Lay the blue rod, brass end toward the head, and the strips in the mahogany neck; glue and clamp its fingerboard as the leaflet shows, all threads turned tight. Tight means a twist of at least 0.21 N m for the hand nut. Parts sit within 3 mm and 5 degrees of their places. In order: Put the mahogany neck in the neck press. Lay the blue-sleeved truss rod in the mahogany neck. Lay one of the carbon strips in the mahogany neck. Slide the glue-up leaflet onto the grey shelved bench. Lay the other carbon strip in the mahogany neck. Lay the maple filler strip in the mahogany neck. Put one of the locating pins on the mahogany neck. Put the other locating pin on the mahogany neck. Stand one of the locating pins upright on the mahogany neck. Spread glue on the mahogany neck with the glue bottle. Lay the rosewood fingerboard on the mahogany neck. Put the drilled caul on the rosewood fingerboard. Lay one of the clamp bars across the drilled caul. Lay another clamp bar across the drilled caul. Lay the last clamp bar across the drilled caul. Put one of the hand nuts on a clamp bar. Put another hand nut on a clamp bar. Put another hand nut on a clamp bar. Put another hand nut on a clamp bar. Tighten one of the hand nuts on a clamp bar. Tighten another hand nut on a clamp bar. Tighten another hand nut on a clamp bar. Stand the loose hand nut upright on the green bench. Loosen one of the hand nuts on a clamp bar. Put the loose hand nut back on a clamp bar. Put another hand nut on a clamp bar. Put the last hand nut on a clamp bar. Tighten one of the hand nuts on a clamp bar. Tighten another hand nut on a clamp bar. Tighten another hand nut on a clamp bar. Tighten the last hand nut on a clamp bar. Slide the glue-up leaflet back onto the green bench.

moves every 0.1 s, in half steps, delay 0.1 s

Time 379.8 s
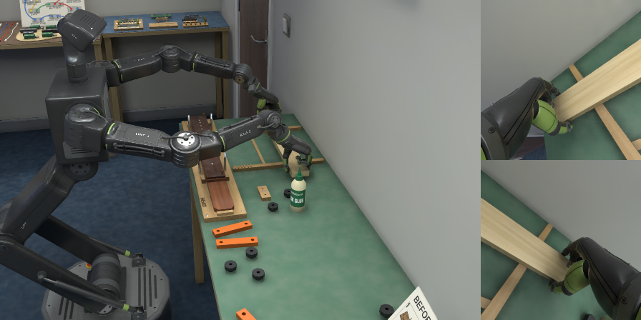C529 R548723635502600500598498520038t515510625i515583626m506544574r490540566l479539560e458681588 L528723735502600500402502481037t515489624i515417626m506457573r490460566l479461560e429664748

Rt502528495i503472494 Lt502471495i503529495l501500497
Rt502528495i503472494m500500497r500500497 Lm500500497r500500497
Rt502530494i503470493m500500497r500500497l501500497 Lt502470494i502529494m500500497r500500497l501499497
Rt501528495i502472494m500500497 Lt502472494i502528494m500500497r500500497
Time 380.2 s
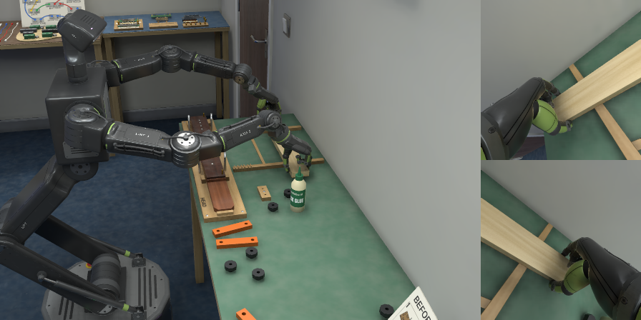C529 R548723635502600500598498520035t515512625i515581625m506544571r490540563l479539557e458681588 L528723735502600500402502481035t516487624i516419626m506457570r490460563l479461557e429664748

Rt501526495i502474495m500500497r500500497 Lt502474495i502526495m500500497r500500497l500500498
Rt502524496i503476496m500500497r500501497l500500498 Lt502476496i502525496m500500497r500500497l500500498
Rt502522496i503478496m500500497l500500498 Lt502478496i502523496m500500497l500500498
Rt501520497i502479497m500500497r500501497l500501498 Lt501479497i501521497m500500497r500499497l500499498
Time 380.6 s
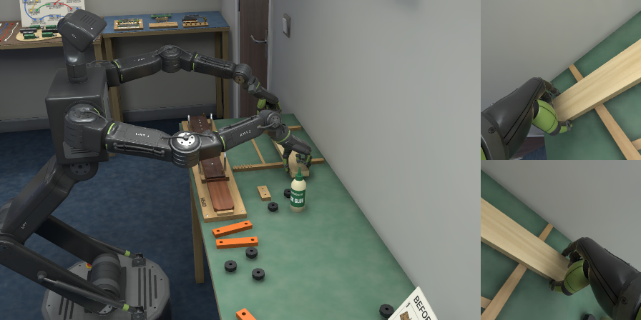C529 R548723635502600500598498520035t515512625i515581625m506544567r490540559l479539554e458681588 L528723735502600500402502481035t515487624i515419626m506456566r491460559l479460554e429664748

R497496498t501519497i502480497m500500497 Lt501481497i501519497m500499498l500499498
Ri502481497m500501498r500501498l500501499 Lt501482497m500499498
Rm500501498l500501499 Lt501482498i502518498m500499499r499499499l500499499
hold
Rt500520497i501480497r499501499l500501499 Lt501481498i501519498r499498499
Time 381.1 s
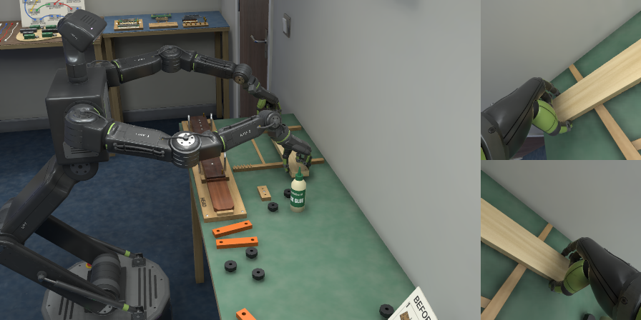C529 R548723635502600500598498520036t516512624i516581626m506545563r490541557l478541551e458681588 L528723735502600500402502481036t515488624i515418626m506455563r490459556l478459551e429664748

Lt501480497i501520497
R496490500 L496492500t502478497i502522497
R496480500 L496482500
R497464498 L496464500
R497448498 L496448500t501478497
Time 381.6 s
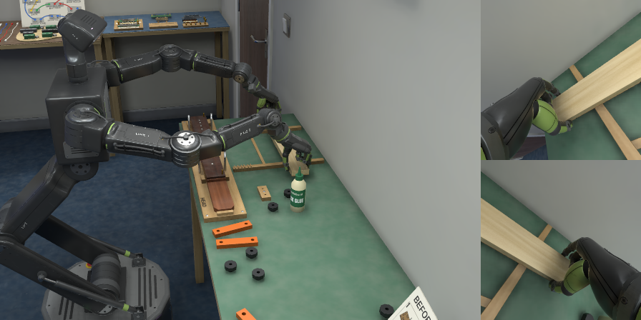C529 R548721635502600500598498520036t515512624i515581625m506545562r490542556l478542551e458681588 L528721735502600500402502481036t516488624i516419626m506455563r490457556l478458551e428663749

R494428498 L496428500e500466493
R493408500 L493410500
R473412495 L473410495
R436438488 L436436488
